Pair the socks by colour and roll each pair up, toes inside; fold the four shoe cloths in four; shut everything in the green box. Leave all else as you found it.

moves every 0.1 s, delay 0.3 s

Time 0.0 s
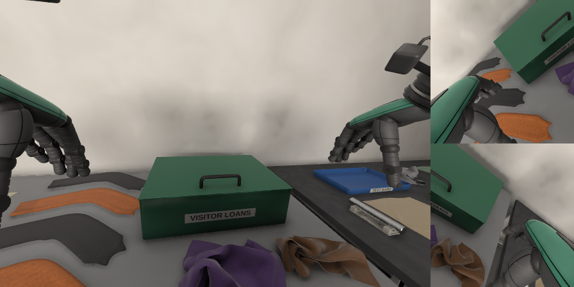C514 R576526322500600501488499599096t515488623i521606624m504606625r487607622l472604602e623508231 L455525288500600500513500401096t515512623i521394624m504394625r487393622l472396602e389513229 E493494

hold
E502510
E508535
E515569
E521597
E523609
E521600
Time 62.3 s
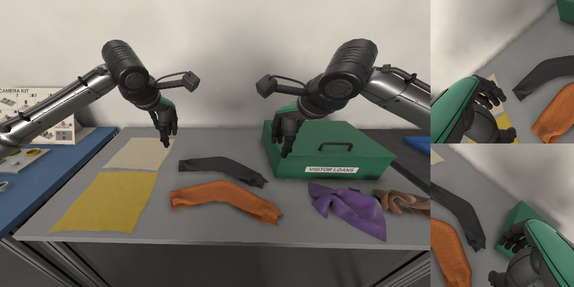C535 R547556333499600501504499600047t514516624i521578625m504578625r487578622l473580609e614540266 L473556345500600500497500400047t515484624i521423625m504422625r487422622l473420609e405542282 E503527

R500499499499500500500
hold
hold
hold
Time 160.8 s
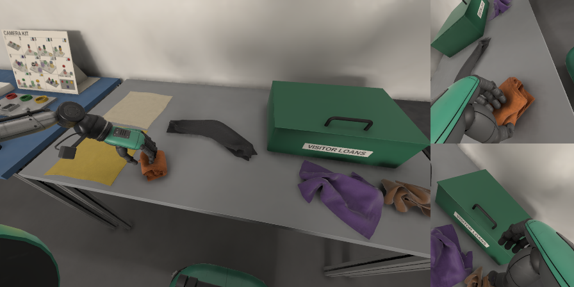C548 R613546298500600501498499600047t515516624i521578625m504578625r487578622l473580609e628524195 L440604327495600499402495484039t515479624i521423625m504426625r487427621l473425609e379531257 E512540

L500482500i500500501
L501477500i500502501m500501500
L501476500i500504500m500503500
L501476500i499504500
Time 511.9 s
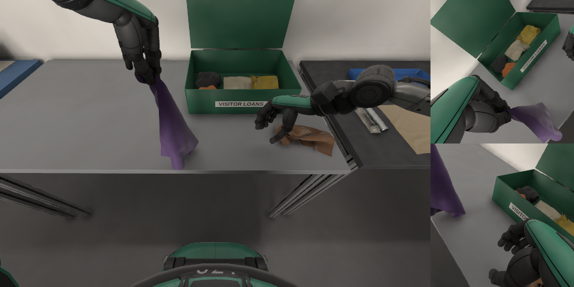C554 R538582321470594483450500587040t515519624i521574625m504574626r487575622l473577609e628533251 L474538316499600495471495404000t516459625i521448626m504451626r487453622l472451610e390513267 E500546

hold
hold
hold
hold
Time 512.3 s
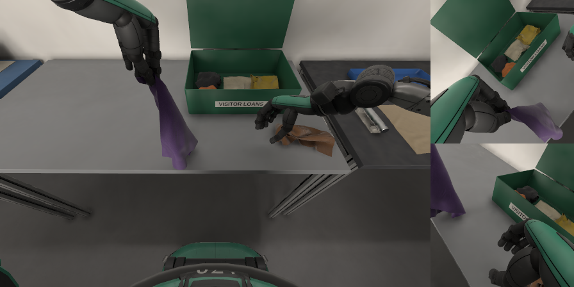C554 R538582321470594483450500587040t515519624i521574625m504574626r487575622l473577609e628533251 L474538316499600495471495404000t516459625i521448626m504451626r487453622l472451610e390513267 E500546

hold
L500500500
hold
hold
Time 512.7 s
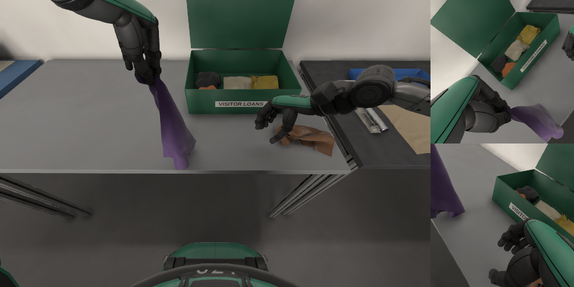C554 R538582321470594483450500587040t515519624i521574625m504574626r487575622l473577609e628533251 L474538316499600495471495404000t516459625i521448626m504451626r487453622l472451610e390513267 E500546

hold
hold
hold
hold
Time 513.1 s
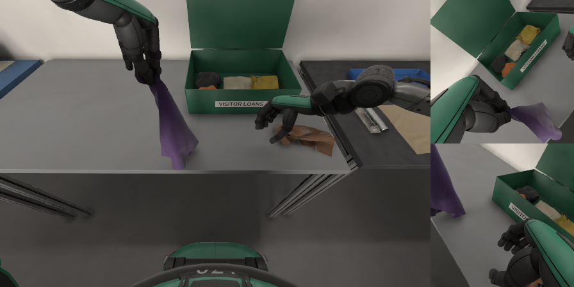C554 R538582321470594483450500587040t515519624i521574625m504574626r487575622l473577609e628533251 L474539316499600495471495404000t516459625i521448626m504451626r487453622l472451610e390513267 E500546

hold
hold
hold
hold
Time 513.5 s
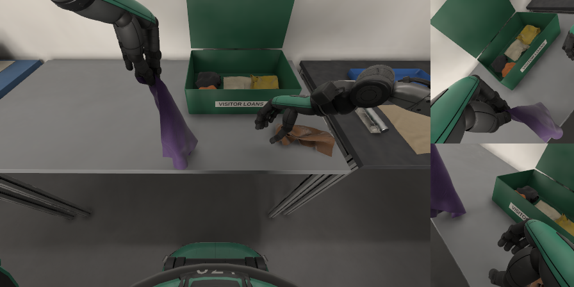C554 R538582321470594483450500587040t515519624i521574625m504574626r487575622l473577609e628533251 L474539316499600495471495404000t516459625i521448626m504451626r487453622l472451610e390513267 E500546

hold
hold
hold
hold
hold
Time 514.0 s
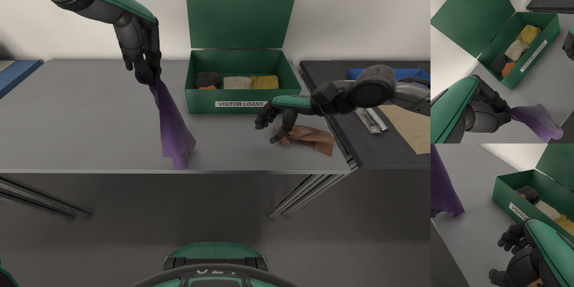C554 R538582321470594483450500587040t515519624i521574625m504574626r487575622l473577609e628533251 L474539316499600495471495404000t516459625i521448626m504451626r487453622l472451610e390513267 E500546

hold
hold
hold
hold
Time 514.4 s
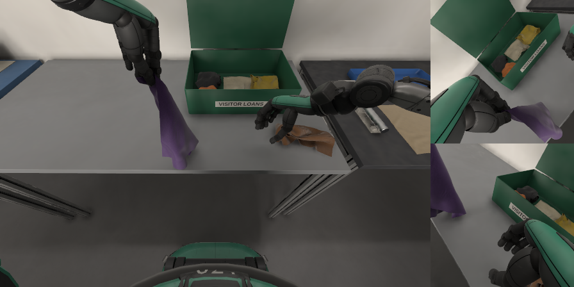C554 R538582321470594483450500587040t515519624i521574625m504574626r487575622l473577609e628533251 L474539316499600495471495404000t516459625i521448626m504451626r487453622l472451610e390513267 E500546

hold
hold
hold
hold
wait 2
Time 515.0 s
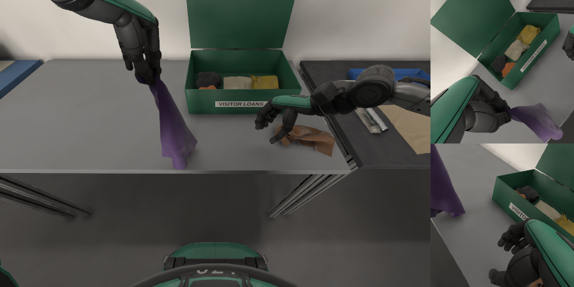C554 R538582321470594483450500587040t515519624i521574625m504574626r487575622l473577609e628533251 L474539316499600495471495404000t516459625i521448626m504451626r487453622l472451610e390513267 E500546

R500499500 L500498500
R500497502 L501493500
R499495504499499501500 L502487500
R499494505498498502500 L503484500
R499494505498498503500 L503485500
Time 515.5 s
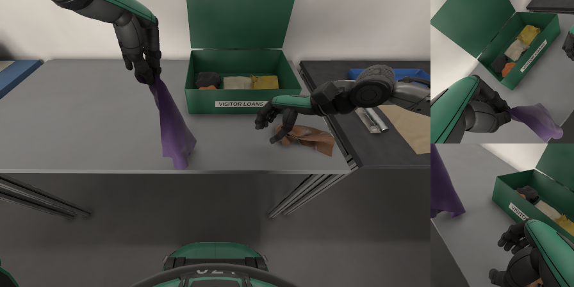C554 R538582321470594483450500587040t515519624i521574625m504574626r487575622l473577609e628533251 L474538316499600495471495404000t516459625i521448626m504451626r487453622l472451610e390513267 E500546

R498493506498499503500 L503491499500504500500
R498492506498499503500t500501500i500499500r500499500 L502496499500507500500
R497492506498498503500e497498507 L502499500500509500500
R496492507497498503500e497498508 L502500500500511500500
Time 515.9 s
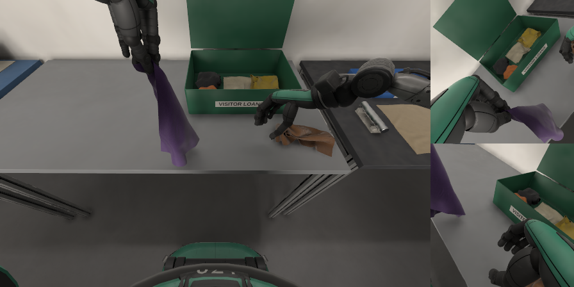C554 R538579324467592479448501586040t515519624i521574625m504574626r487575622l473577609e627533253 L475532316499600495469495405000t516459625i521448626m504451626r487453622l472451610e392510268 E500546

R496492508497498503500e496498510 L503500500500512500500
R496492508497498503500m500499500l500499500 L503500500500513500500
R495491508497498504500 L503499500500514500500
R494490507497498504500 L503499499500514500500
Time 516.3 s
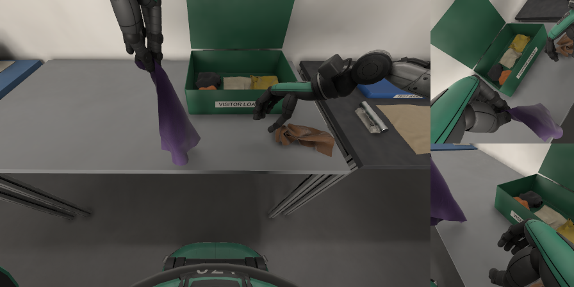C554 R536576326463590475446502584039t515520624i521573625m504574626r487574622l473577609e625533257 L476532316498600496454495411000t515459625i521448626m504451626r487453622l472451610e391512268 E500546

R493491507497498504500 L503500499500515500500
R492491507497498504500t500501500r500499500 L504500499500516500500e500501500
R492492508497498504500 L504500500500516499500
R492492508497498504500 L504499500500517500500
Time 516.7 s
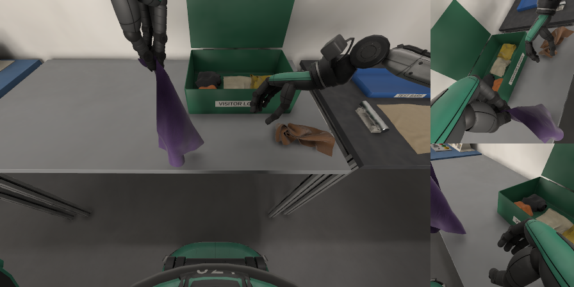C554 R534572329460587470443502582039t515520624i521573625m504574625r487574622l473576609e624533260 L478531316497600496439495421000t515459625i521448626m504451626r487453622l472451610e391513268 E500546

R491492507497497504500 L504500500500517500500
R490492507497497504500l500499500 L505500499500518500500
R489493507497498504500i500499500m500499500 L505500499499518500500
R488493507497498505500 L504499499500518500500
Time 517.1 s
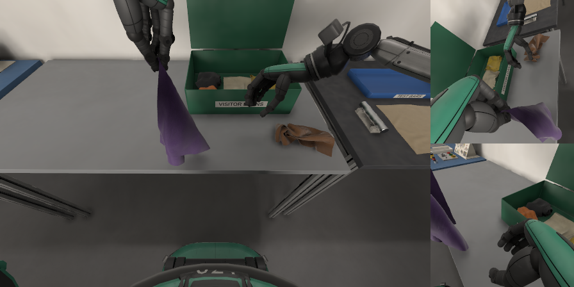C554 R529568333456582464440503580038t515521625i521573625m504573625r487573622l473576609e620534266 L480531316496600497419495441000t515458625i521448626m504451626r487453622l472451610e392515270 E500546

R488493506496498505500 L504499499500519500500
R488494506496497504500r500499500l500499500 L505500499500519500500
R488494506497497504500t500501500i500499500 L505500500500519500500
R487494506497498504500 L505500500500519500500e509499509
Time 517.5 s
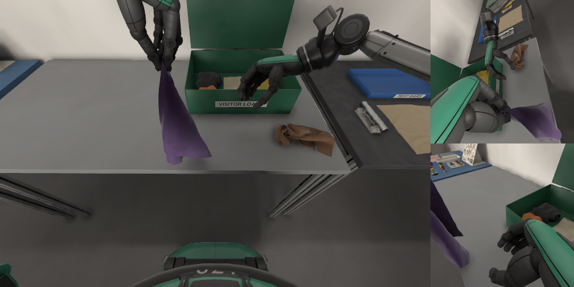C554 R525565335452577459437503578037t515521625i521573625m504573625r487573622l473575609e617535270 L481531316495600498408495462000t515458625i521448626m504451626r487453622l472451610e393516272 E500546

R487495505497498504500 L505500499499519500500e509500509
R487496504497498505500t500501500m500499500 L505499499500519500500
R487496504496498505500 L504499499500519500500
R487496505496498504500 L504500499500519500500
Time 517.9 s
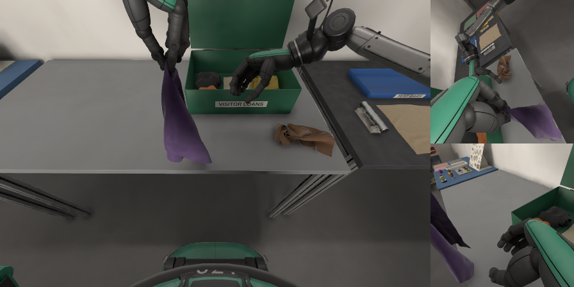C554 R519563337450572453434503575036t515521625i521572625m504573625r487572622l473575609e613536275 L483532316495600500401495490000t515458625i521448626m504450626r487453622l472451610e397518276 E500546

R487496505497497504500 L505500499500518500500
R487496504497498504500t500501500r500499500l500499500 L505500499500518500500
R487497503497498504500 L504499499500518501500
R488497502497498504500 L504499499500517501500
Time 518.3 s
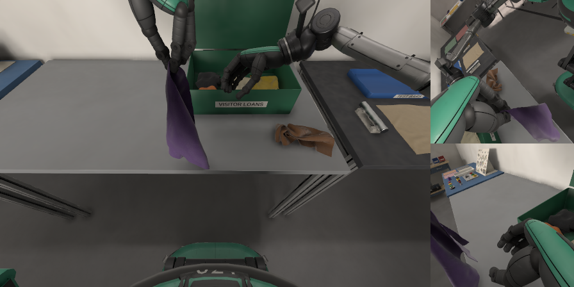C554 R513561339447565446431502572035t515522625i521572625m504572625r487572622l473575609e606538281 L485531315496600501403495522000t515458625i521448626m504450626r487453622l472451610e403519282 E500546

R488498503497498503500 L504500499500516500500
R488498503497498503500 L504500499500516500500e513497508
R488498502498498504500i500499500m500499500 L504499499500515500500
R490498502498498504500 L504499499500515500500
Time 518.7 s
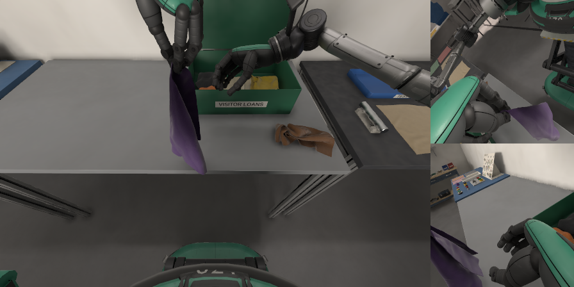C554 R507559341445560442428502570034t516523625i521572625m504572625r487572622l473574609e601540284 L487531315496600503411495546000t514458625i521448626m504450626r487453622l472451610e409520287 E500546

R490498502498498503500 L503500499500514501500
R490499502497499503500i500501500e491499506 L503500500500513501500
R491499502498499502500i501500500e492499505 L503499500500512500500
R492498501498499502500e492501505 L503499499500511500500
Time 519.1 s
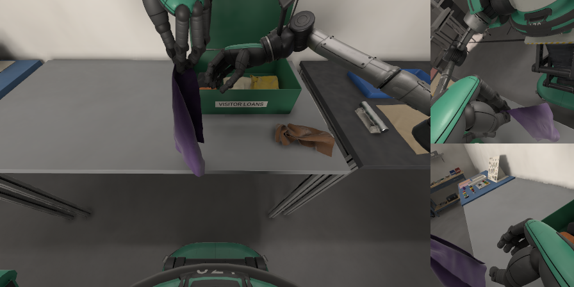C554 R503558341444555438426501567033t516523625i521571625m504571625r487572622l473574609e598542286 L489531315496600503423495563000t514458625i521448626m504450626r487453622l472451610e413519289 E500546

R492499501498499502500i500499500 L502500499500510500500
R493499501499499502500 L502500499500509500500
hold
hold
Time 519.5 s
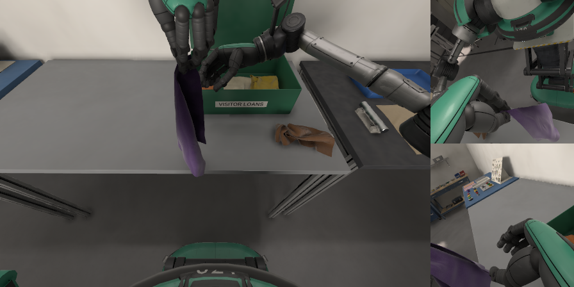C554 R499558342443551435425500566033t516523625i521571625m504571625r487572622l473574609e593542289 L490531315497600504436495577000t514458625i521448626m504450626r487453622l472451610e419519292 E500546

L500499500500500500500
hold
hold
hold
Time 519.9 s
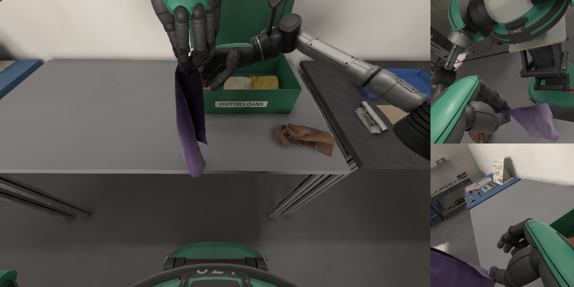C554 R498558342443550435424500565033t516523625i521570625m504571625r487572622l473574609e592542289 L490531315497600504440495579000t514458625i521448626m504450626r487453622l472451610e420519292 E500546

hold
hold
hold
hold
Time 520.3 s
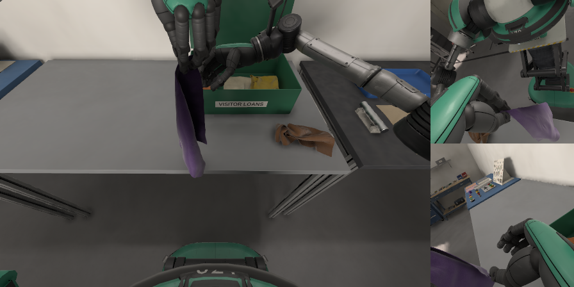C554 R498558342443550435424500565033t516523625i521570625m504571625r487572622l473574609e592542289 L490531315497600504440495580000t514458625i521448626m504450626r487453622l472451610e420519292 E500546

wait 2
R500500499t499501500m500499500r500499500
R500502495499502500500l499499500
R501505490499505501500t500501500
R500508486500508501500t500501500i500499500r500499500l500499500
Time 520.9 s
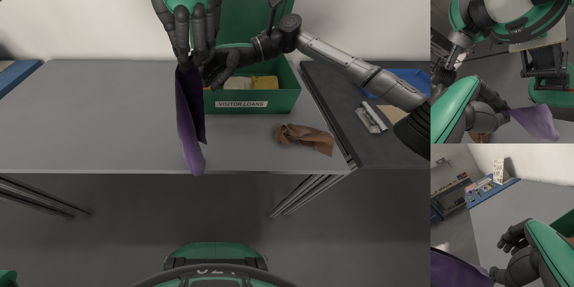C554 R498558342443550435424500565033t516523625i521570625m504571625r487572622l473574609e592542289 L490531315497600504440495579000t514458625i521448626m504450626r487453622l472451610e420519292 E500546

R499508484500510501500m500499500l500499500
R496509483499510501500l500499500
R493510483499510500500t500501500i500499500r500499500l500499500
R490511484499510500500l500499500
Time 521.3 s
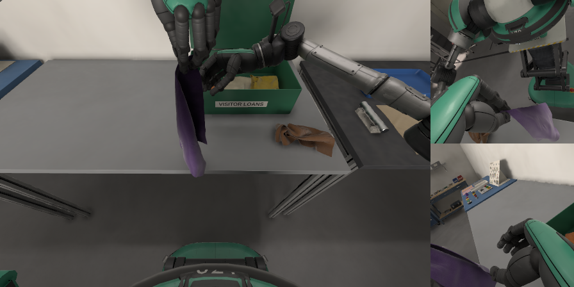C554 R498560338437549440430499572031t515524625i521570625m504570625r487570622l472573609e600545284 L490531315497600504440495579000t514458625i521448626m504450626r487453622l472451610e420519292 E500546

R490510487499510501500t500501500i500499500l500499500
R490508490499508501500
R492505492500506501500e505494498
R495503495500504500500e503494499
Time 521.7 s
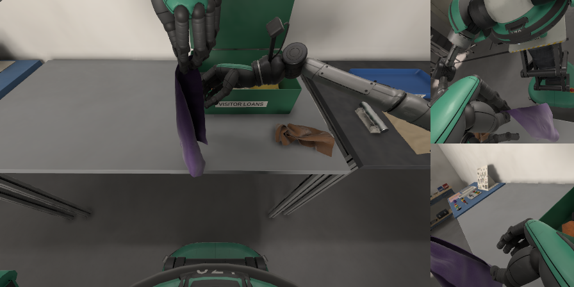C554 R494565331428548449442500582029t515525625i521569625m504569625r487569622l472572609e607545279 L490531315497600504440495579000t514458625i521448626m504450626r487453622l472451610e420519292 E500546

Re501498500
R500499500500500500500
hold
hold
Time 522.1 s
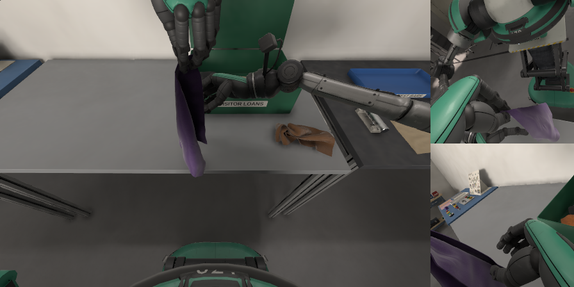C554 R491567329424547455449500586029t515525625i521568625m504569625r487569622l472571609e608543278 L490531315497600504440495579000t514458625i521448626m504450626r487453622l472451610e420519292 E500546

hold
hold
hold
R499499499
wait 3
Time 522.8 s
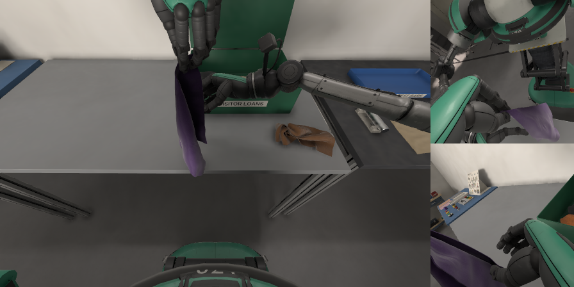C554 R491566329424547455449500586029t515525625i521568625m504569625r487569622l472571609e608543278 L490531315497600504440495579000t514458625i521448626m504450626r487453622l472451610e420519292 E500546

R497502498t500501500i500499500m500499500r500499500l500499500
R494504497t500502500i500498500m500498500r500498500l500498500
R491506495t500505499i500499500m500499500
R489507494t500502500i500499500m500498500r500498500l500498500
R488507494t500503499i500499500m500499500
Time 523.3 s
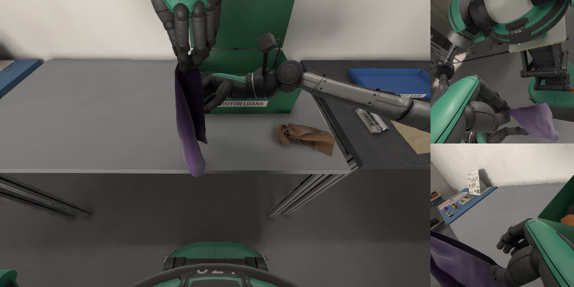C554 R491567329424547455449500586029t515525625i521568625m504569625r487569622l472571609e608543278 L490531315497600504440495579000t514458625i521448626m504450626r487453622l472451610e420519292 E500546

R488507494t500507498i500496499m500498499r500495500l500495500
R490505495t500501500i500501500m500499500r500498500l500497500
R492505496t500503500i500499500m500499500r500496500l500496500
Rt501507498i500497499m500498499
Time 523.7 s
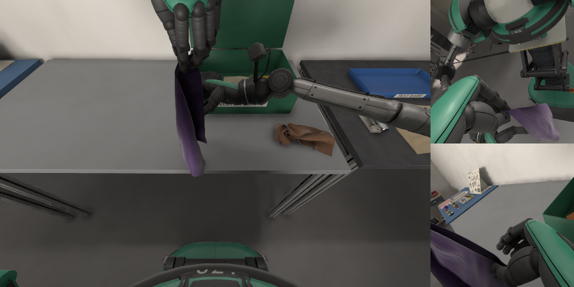C554 R486570326424547455449500586023t515528624i521567625m504567625r488567622l473569609e606544280 L490531315497600504440495579000t514458625i521448626m504450626r487453622l472451610e420519292 E500546

R499501499t500497500i500499500m500499500r500502500l500502500
Rt500495501
Rt499493502i500502501m500501501l500503500
hold
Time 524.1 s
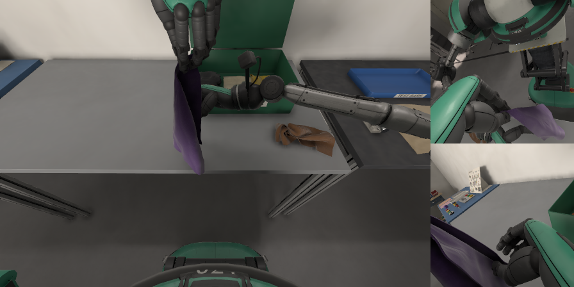C554 R483572325424547455449500586014t516535623i521564624m504565624r487562622l473564609e604545281 L490531315497600504440495579000t514458625i521448626m504450626r487453622l472451610e420519292 E500546

hold
hold
hold
hold
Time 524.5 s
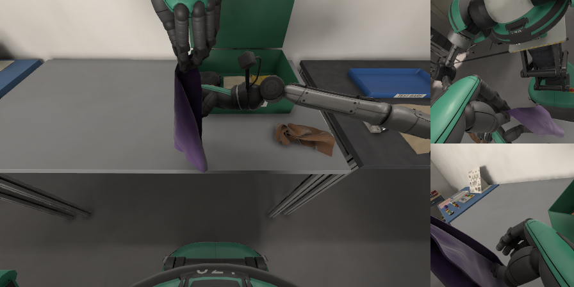C554 R483572325424547455449500586022t515528624i521565625m504565625r487566622l473568609e604545281 L490531315497600504440495579000t514458625i521448626m504450626r487453622l472451610e420519292 E500546

hold
hold
hold
hold
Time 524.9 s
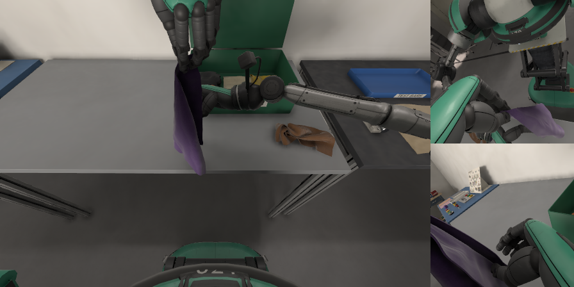C554 R483572325424547455449500586022t515528624i521565625m504565625r487566622l473568609e604545281 L490531315497600504440495579000t514458625i521448626m504450626r487453622l472451610e420519292 E500546

hold
hold
hold
hold
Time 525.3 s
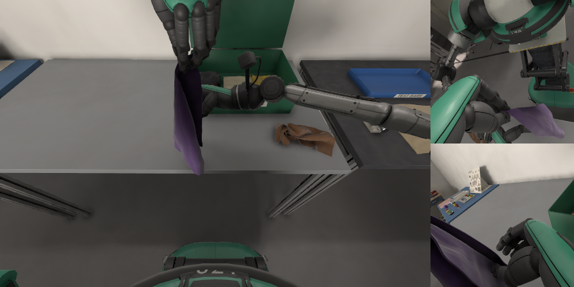C554 R483572325424547455449500586022t515528624i521565625m504565625r487566622l473568609e604545281 L490531315497600504440495579000t514458625i521448626m504450626r487453622l472451610e420519292 E500546

hold
hold
hold
hold
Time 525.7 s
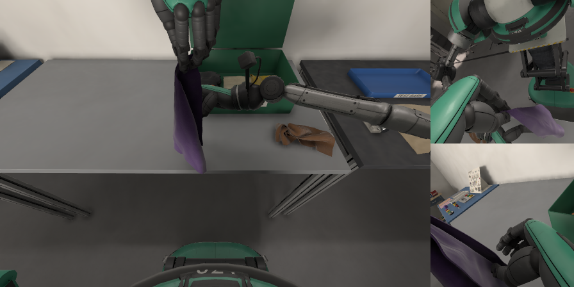C554 R483572325424547455449500586022t515528624i521565625m504565625r487566622l473568609e604545281 L490531315497600504440495579000t514458625i521448626m504450626r487453622l472451610e420519292 E500546

hold
hold
hold
hold
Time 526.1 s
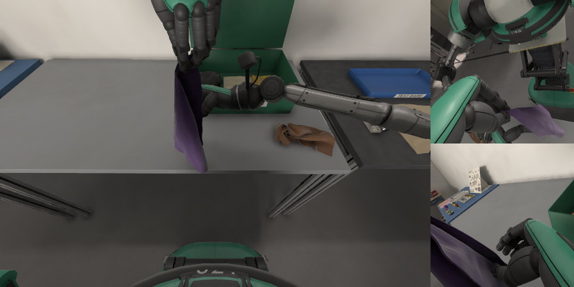C554 R483572325424547455449500586022t515528624i521565625m504565625r487566622l473568609e604545281 L490531315497600504440495579000t514458625i521448626m504450626r487453622l472451610e420519292 E500546

hold
hold
hold
hold
